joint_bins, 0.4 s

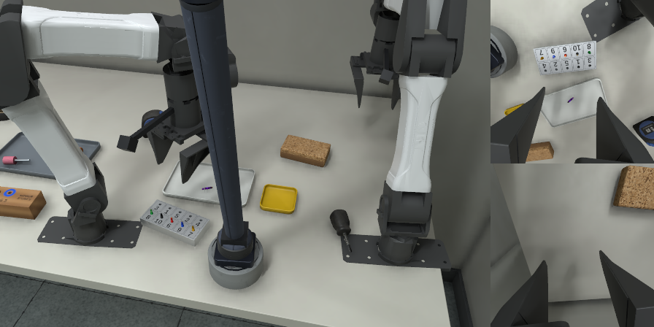R joints 0 25 74 81 89 1, 397 -295 122, 0 1 -100, 1 100 1, 75. L joints 65 -12 113 79 90 24, 119 132 131, 0 0 -100, 65 76 0, 75. Camera -466 -58 647, 76 7 -64, 8 -100 0

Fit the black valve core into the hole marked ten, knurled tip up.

done
